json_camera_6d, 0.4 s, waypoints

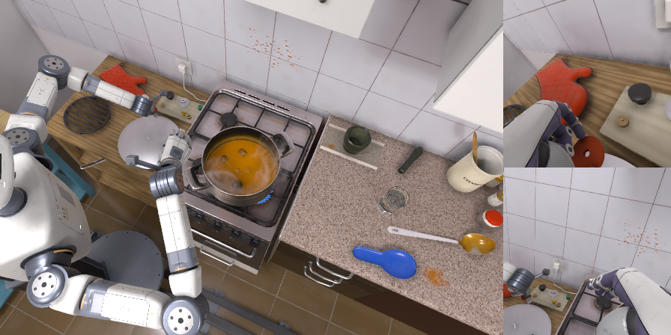R -266 -58 1015, -40 0 91, 40 -90 18, 96, tips 15 -12 123, 21 106 124, 4 106 125, -13 107 122, -28 104 102. L -461 -266 1509, 12 34 93, 56 75 -35, 23, tips 17 -20 106, 17 -72 108, 6 -45 65, -10 -42 58, -22 -41 52. Base. Camera 1326, 5 -45 -89
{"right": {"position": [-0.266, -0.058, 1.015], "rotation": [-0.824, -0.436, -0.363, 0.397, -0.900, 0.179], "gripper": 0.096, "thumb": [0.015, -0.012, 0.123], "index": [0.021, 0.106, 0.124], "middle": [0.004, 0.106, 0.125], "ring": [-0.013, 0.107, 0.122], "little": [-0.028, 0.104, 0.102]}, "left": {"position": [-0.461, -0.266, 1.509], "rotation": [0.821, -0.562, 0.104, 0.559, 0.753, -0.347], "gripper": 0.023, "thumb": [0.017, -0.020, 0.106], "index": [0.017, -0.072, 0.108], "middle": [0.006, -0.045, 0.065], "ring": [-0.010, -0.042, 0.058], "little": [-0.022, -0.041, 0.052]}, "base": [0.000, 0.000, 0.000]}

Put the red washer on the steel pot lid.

{"right": {"position": [-0.265, -0.058, 1.015], "rotation": [-0.824, -0.436, -0.363, 0.397, -0.900, 0.179], "gripper": 0.096, "thumb": [0.015, -0.012, 0.123], "index": [0.021, 0.106, 0.124], "middle": [0.004, 0.106, 0.125], "ring": [-0.013, 0.107, 0.122], "little": [-0.028, 0.104, 0.102]}, "left": {"position": [-0.472, -0.163, 1.451], "rotation": [0.900, -0.372, 0.228, 0.434, 0.815, -0.384], "gripper": 0.008, "thumb": [0.016, -0.023, 0.105], "index": [0.018, -0.069, 0.107], "middle": [0.006, -0.045, 0.065], "ring": [-0.010, -0.042, 0.058], "little": [-0.021, -0.041, 0.053]}, "base": [0.000, 0.000, 0.000]}
